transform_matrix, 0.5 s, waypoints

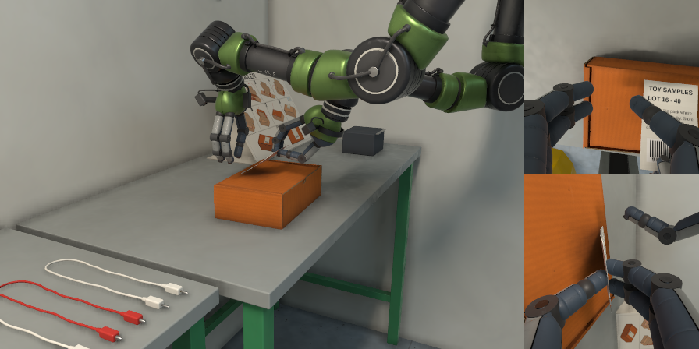R 539 -9 143, 86 -3 -51, 51 -2 86, 0, tips 0 -11 143, 12 1 145, -12 1 145. L 621 69 140, 2 4 -100, -3 -100 -4, 37, tips 0 27 146, 12 -27 147, -12 -27 147. Base. Camera 153 983 387, 38 -88 -28, -92 -40 -1
right matrix: 0.039 0.508 0.861 0.539 0.999 -0.018 -0.034 -0.009 -0.002 0.861 -0.508 0.143; gripper: 0.000; thumb: 0.000 -0.011 0.143; index: 0.012 0.001 0.145; middle: -0.012 0.001 0.145
left matrix: 0.999 -0.033 0.016 0.621 -0.034 -0.999 0.042 0.069 0.014 -0.043 -0.999 0.140; gripper: 0.037; thumb: 0.000 0.027 0.146; index: 0.012 -0.027 0.147; middle: -0.012 -0.027 0.147
base: 0.000 0.000 0.000

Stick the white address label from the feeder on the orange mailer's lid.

right matrix: 0.039 0.612 0.790 0.523 0.999 -0.022 -0.032 -0.010 -0.002 0.791 -0.612 0.101; thumb: 0.000 0.006 0.135; index: 0.012 -0.014 0.137; middle: -0.012 -0.014 0.137
left matrix: 0.999 -0.033 0.015 0.598 -0.034 -0.999 0.043 0.010 0.013 -0.043 -0.999 0.100; thumb: 0.000 0.028 0.146; middle: -0.012 -0.027 0.146
base: 0.000 0.000 -0.001
